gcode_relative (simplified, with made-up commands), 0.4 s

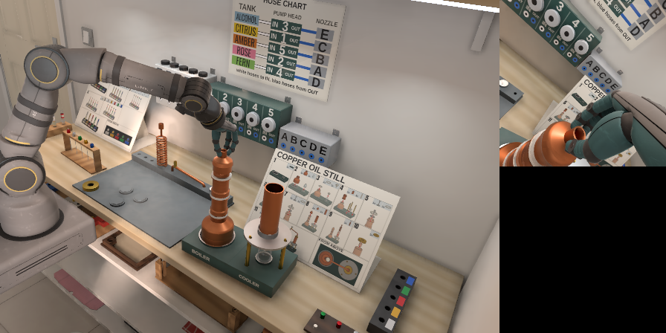R 460 -297 1105, 1 1 -100, 98 -17 1, 13, tips 13 26 105, 20 51 106, 5 51 105. Base. Camera -276 -867 1590, 73 48 -49, 59 -81 9

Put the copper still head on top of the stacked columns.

G91 G1 X-0.9 Y0.7 Z-7.3 A0.0 B0.0 C0.0 S0.1
